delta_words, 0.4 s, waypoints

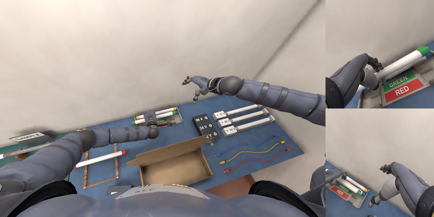R 140 472 428, -29 95 13, -39 -24 89, 96, tips 15 -12 123, 21 106 124, 4 106 125, -13 107 122, -28 104 102. L -60 731 424, 3 93 37, 26 35 -90, 23, tips 15 -27 124, 24 -65 125, 6 -65 125, -10 -43 56, -22 -42 51. Base. Head 0 56. Camera 1593, 0 83 56, 100 0 0

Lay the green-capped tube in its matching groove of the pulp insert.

R right 0 tipaway 0t500500500r500500500 L right 26 down 26 away 5 tipnear 1 close 15t501489497i499507498m500504498r499500501l501501501 B500500500 E500500
